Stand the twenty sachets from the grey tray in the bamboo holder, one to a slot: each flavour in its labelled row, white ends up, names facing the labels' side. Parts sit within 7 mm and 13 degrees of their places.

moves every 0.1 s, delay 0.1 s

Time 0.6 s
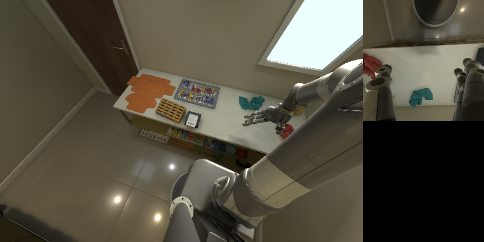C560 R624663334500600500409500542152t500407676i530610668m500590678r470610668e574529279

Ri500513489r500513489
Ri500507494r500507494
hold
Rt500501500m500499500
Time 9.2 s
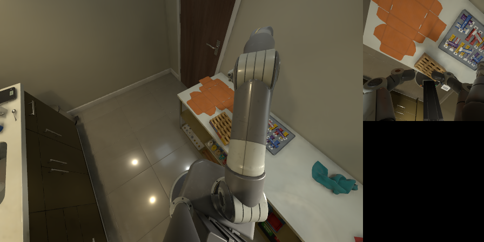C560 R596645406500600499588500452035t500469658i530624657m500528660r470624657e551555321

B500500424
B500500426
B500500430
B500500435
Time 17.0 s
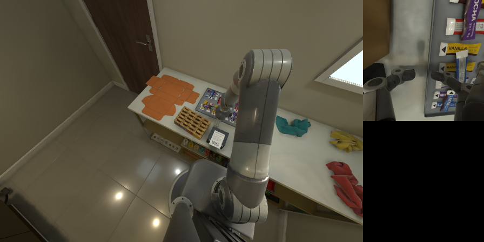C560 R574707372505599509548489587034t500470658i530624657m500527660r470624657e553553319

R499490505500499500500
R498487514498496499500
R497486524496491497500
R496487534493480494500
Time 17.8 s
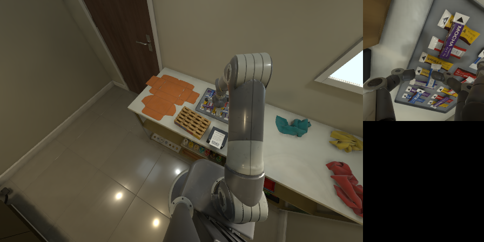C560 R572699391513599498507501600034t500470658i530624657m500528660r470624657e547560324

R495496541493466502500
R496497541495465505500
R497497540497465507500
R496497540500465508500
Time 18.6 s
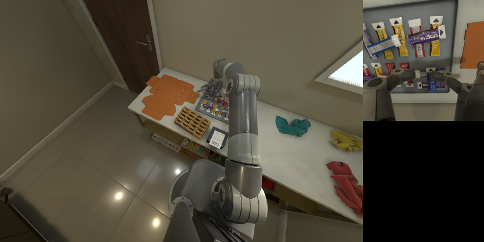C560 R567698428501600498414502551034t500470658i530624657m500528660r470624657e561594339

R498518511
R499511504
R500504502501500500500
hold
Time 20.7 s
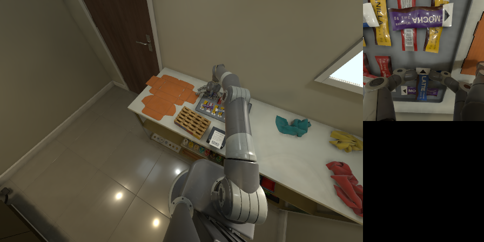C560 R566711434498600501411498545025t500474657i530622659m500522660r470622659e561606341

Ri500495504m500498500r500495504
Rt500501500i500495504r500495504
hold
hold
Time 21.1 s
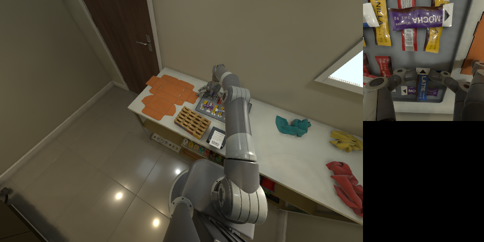C560 R566711434498600501411498545024t500474657i530615664m500521659r470615664e561606341

R500495500
R499488499
R498477497t500502500m500498500
R495469494501502501500
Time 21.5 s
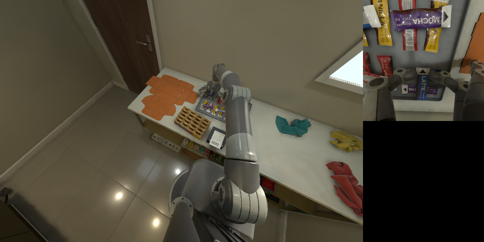C560 R566707433498600501411498545023t500474657i530613666m500521660r470613666e561601340

R491465489503508503500
R489465484505515505500m500498499
R488470482507523507500
R487476481508529509500
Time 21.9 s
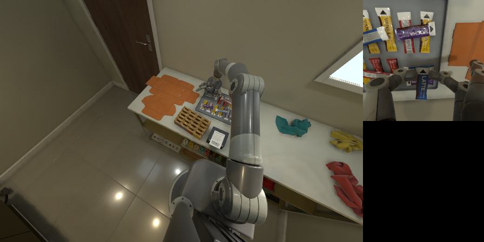C560 R562692428494599508420490559023t500475658i530613666m500521660r470613666e564576332

R487480481509532510500
R486481480509534511500e495454472
R485483478509535511500
R484486478509534511500
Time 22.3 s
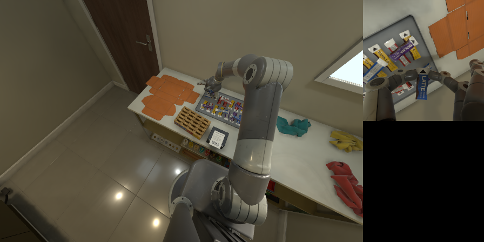C560 R555683420488595528461470587023t500475658i530613666m500521660r470613666e561556320

R484488478509534511500
R483488478509534511500
R481489477510535511500
R480490477511535511500
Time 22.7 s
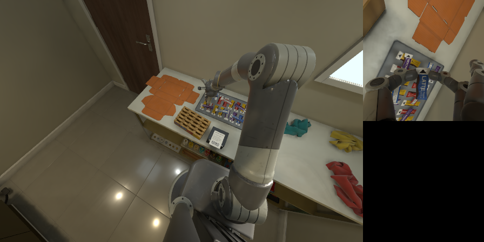C560 R548677411492588547517454587023t500475658i530613666m500521660r470613666e552543309

R480491476512534511500
R479492475513533511500
R478492474514533510500
R476493473515532510500
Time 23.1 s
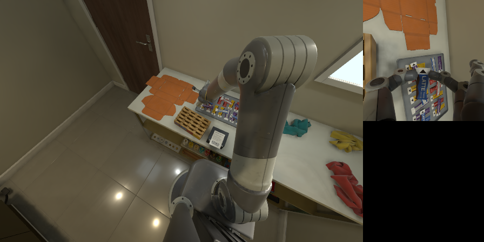C560 R540673401505578562560448561023t500475658i530613666m500521660r470613666e542538303

R475494472518531509500
R474494471519529508500
R473495470521526507500
R471496470523525505500
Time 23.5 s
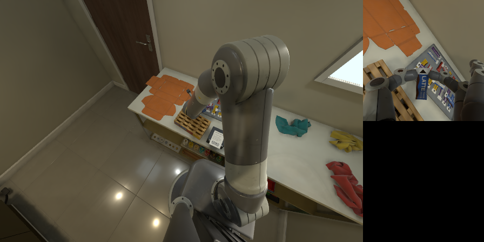C560 R529669387530560574587451504023t500475658i530613666m500521660r470613666e522538299

R470496470526523504500
R470497469528520503500
R470498468529517502500
R469499468529514501500e434546488
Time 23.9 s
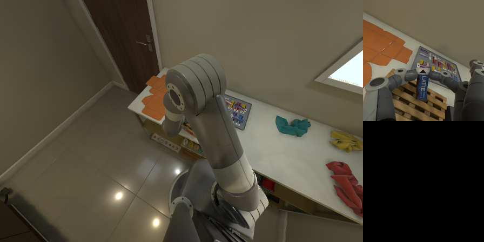C560 R519666375550536579585462463023t500475658i530613666m500521660r470613666e503547298

R468501467527510500500e439548481
R469506467519504499500
R472511469511500498500
R481516478505499498500
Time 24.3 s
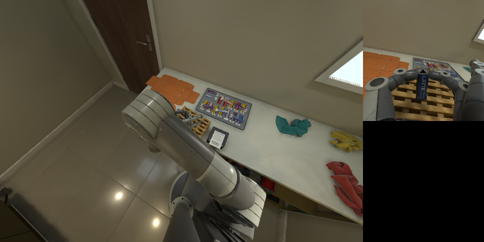C560 R506665360562507578578481440023t500475658i530613666m500521660r470613666e478564290

R490519489501499499500
R496513497
R499504499
hold
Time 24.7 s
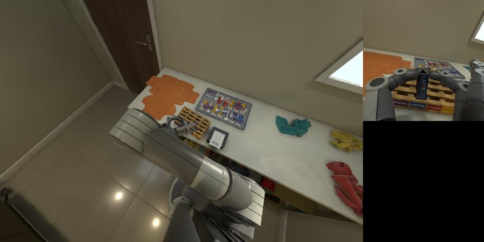C560 R501672354561502579578482440023t500475658i530613666m500521660r470613666e470573285

hold
R505496507
R510491514e510492511
R516488521e515489515
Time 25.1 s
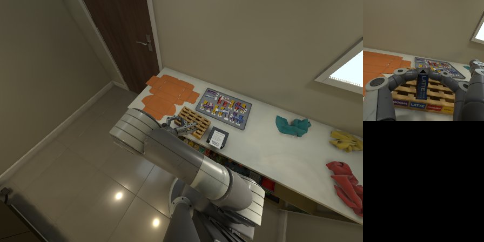C560 R501671355561502579578482440023t500475658i530613666m500521660r470613666e471572286

R521488527e517489517
R524489530e518492519
R524491531e517494519
R523496529e514499518
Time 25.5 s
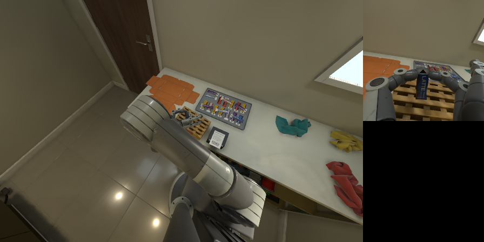C560 R511666368561502579578482440023t500475658i530613666m500521660r470613666e480567295

R520499526500499500500e512502517
R515503520e508505514
R511505514e505506510
R505504507e502505506
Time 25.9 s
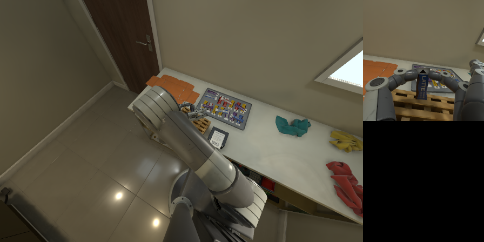C560 R519666378561502579578482440023t500475658i530613666m500521660r470613666e483568301

Re501502502
R500499499500500500500
hold
hold
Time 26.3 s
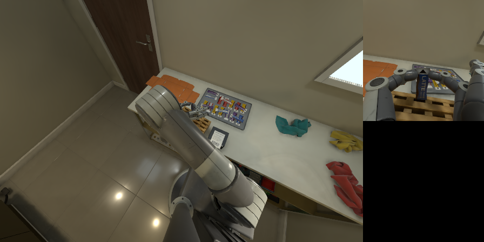C560 R520667380561502580579482441023t500475658i530613666m500521660r470613666e484569302

hold
R502501500501500500500
R503502500502500500500
R502505500
R500507500
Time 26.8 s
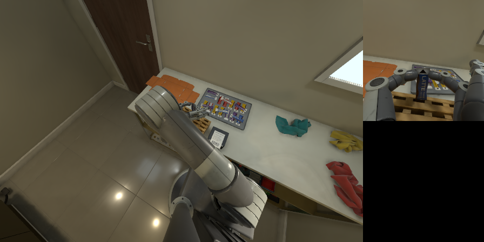C560 R521667380561501580579483440023t500475658i530613666m500521660r470613666e483571302

R497507502
R495507504
R499507501502500502500
R505508497504500505500
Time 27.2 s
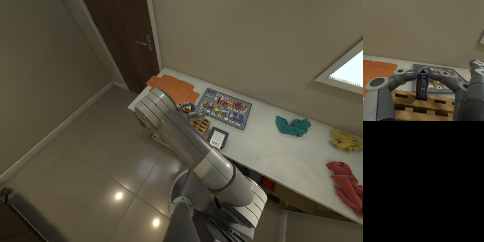C560 R520671381561500579578484440023t500475658i530613666m500521660r470613666e481575303

R507511494505499508500
R508514493506499508500
R506514495504500505500
R503512498
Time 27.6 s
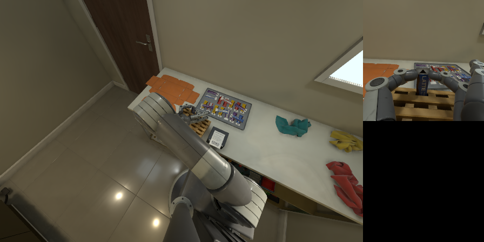C560 R523676378560500580580497440023t500475658i530613666m500521660r470613666e478580303

R501507499500500501500
hold
hold
hold
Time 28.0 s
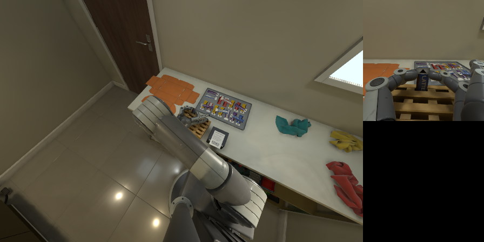C560 R523678378560501580580499440023t500475658i530613666m500521660r470613666e478581303

Rt500501499
R499500499t500501500m500499500e502500502
R497498496t500499500m500501500
R497494493t500497500m500502500
R499483492t500496500m500504500
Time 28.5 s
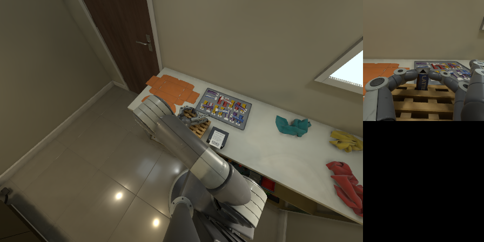C560 R522678377560501580580498440024t500474658i530613666m500522660r470613666e478579302

R506475493t500495500m500505500
R526473499498499504500t500497500i500505496m500505500r500505496
R544475506495498507500i500508494r500508494e542454509
R553483510490497511500i500509493r500509493e557449512
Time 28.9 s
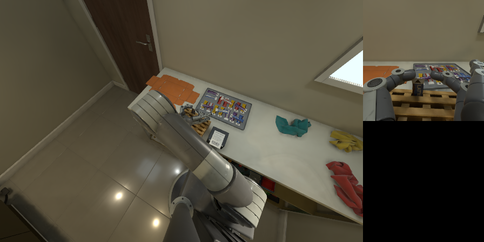C560 R530667375559505581581500441034t500470658i530616664m500527660r470616664e488564302

R552491511487495514500i500506495r500506495e565449508
R548496509486494516500i500504497r500504497
R547499509486495517500
R547501509488498520500i500501499r500501499
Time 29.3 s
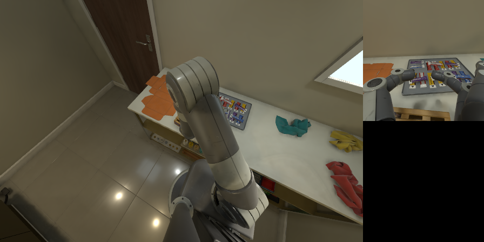C560 R549665379551528581584507446035t500469658i530623658m500528660r470623658e510548304

R544502509491501523500
R540502509493505525500
R537502509493508525500i500501499
R536503509493509525500e537489488
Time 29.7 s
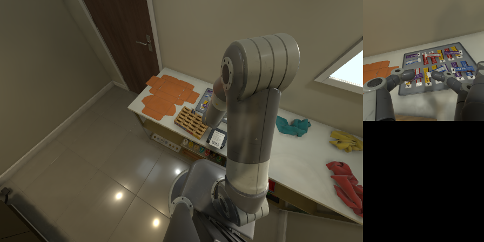C560 R568666383538554575577527442035t500469658i530624657m500528660r470624657e536536299

R534504508493510523500
R531505507493510520500
R532506508492512520500
R539508510490516522500
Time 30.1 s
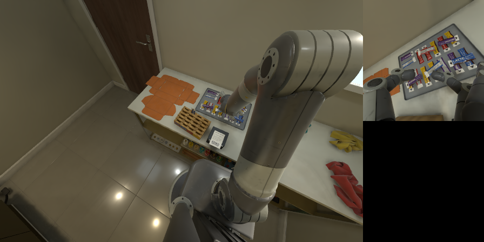C560 R583669386527572564554544428035t500469658i530625657m500528660r470624657e551533295

R543511511488520523500
R543513511486522523500
R540515511486524521500
R540518511485526519500e511533536
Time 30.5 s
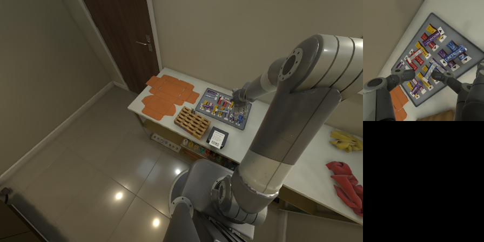C560 R604674390514590541508540409035t500469658i530625657m500528660r470624657e566541304

R538520510484526516500e511540540
R536522509483526513500e511547542
R532523510484526510500
R530525509486526508500
